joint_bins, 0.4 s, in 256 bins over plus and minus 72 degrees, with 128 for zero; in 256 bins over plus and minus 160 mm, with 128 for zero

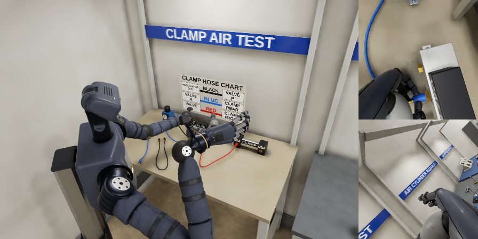R joints 62 45 -18 136 -144 75 -59, 500 -156 649, 59 81 -3, 79 -57 20, 96, tips 15 -12 123, 21 106 124, 4 106 125, -13 107 122, -28 104 102. L joints 31 35 -1 52 27 -71 135, 606 565 31, 74 -14 -66, 55 -45 71, 2, tips 16 -34 106, 18 -58 108, 7 -46 62, -10 -43 56, -22 -42 51. Torso joints 834. Base. Camera 172 -874 1150, 17 82 -54, 96 -25 -8

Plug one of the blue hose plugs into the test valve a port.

128 128 129 128 128 128 128 255 128 128 128 128 128 128 128 128 128 128 128 128 128 128 128 123 128 129 134 128 129 129 0 128 128 128 128 128 128 128 128 128 128 128 128 128 128 128 128 128 128 128
